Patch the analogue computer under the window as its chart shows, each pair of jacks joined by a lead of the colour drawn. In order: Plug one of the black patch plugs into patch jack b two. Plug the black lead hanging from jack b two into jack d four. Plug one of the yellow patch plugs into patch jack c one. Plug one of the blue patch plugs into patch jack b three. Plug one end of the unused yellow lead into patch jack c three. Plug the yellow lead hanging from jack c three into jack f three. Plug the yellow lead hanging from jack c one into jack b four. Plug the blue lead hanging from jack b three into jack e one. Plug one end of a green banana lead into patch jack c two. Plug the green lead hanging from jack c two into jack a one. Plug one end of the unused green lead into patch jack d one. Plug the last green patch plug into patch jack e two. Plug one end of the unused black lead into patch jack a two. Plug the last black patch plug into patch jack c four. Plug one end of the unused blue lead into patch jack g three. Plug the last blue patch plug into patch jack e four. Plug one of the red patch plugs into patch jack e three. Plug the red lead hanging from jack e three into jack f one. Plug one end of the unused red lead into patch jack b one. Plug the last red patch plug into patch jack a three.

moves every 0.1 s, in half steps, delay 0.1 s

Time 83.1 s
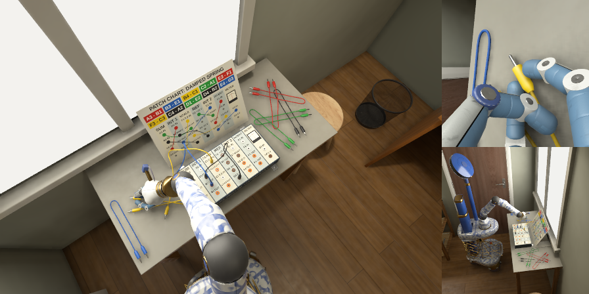C568 R426743298424565493564576506025t500528602i514509647m487509647e506650250

Ri478486486m521487486
Ri480488487m519489487
Ri483497491m516497492
Ri483498490m516498491
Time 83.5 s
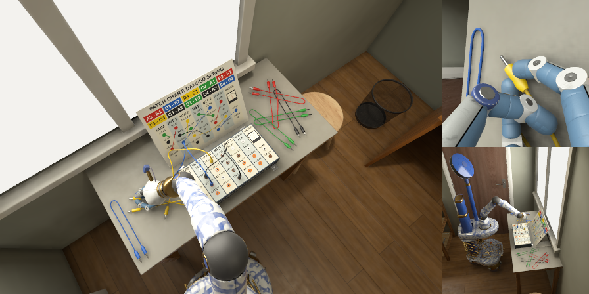C568 R426746298425565493565576506017t500528602i511499643m490499642e506651251

Ri482496490m516497491
Ri482495489m516496490
Ri482495489m516495490
Ri482495490m516495490
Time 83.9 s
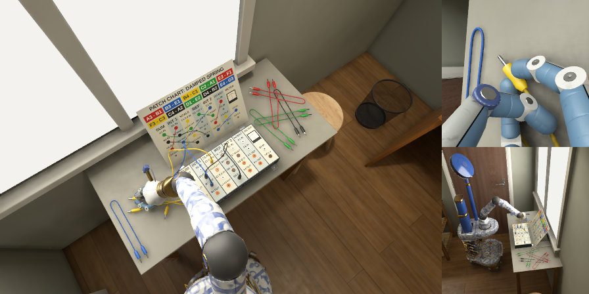C568 R426746298425565493565576506017t500528602i511497643m490497642e506651251

R500500500
hold
hold
R505486506
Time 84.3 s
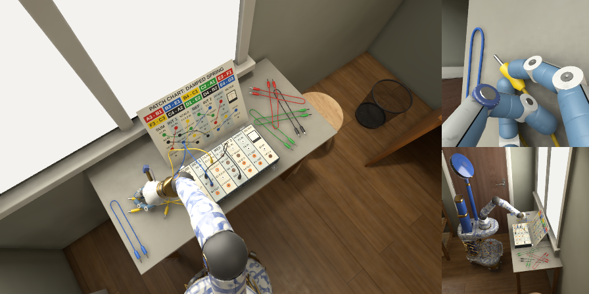C568 R426746298425565493565576506018t500528602i510495642m490495641e506651251

R510476513
R513492518
R513512520
R510512513
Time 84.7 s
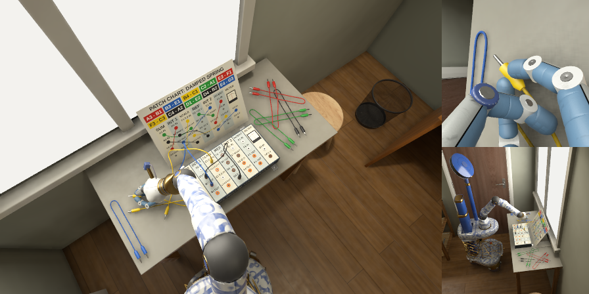C568 R428743301425565493565576506018t500528602i510495642m490495641e506650250

hold
R500500500
hold
Ri503503501m496503501
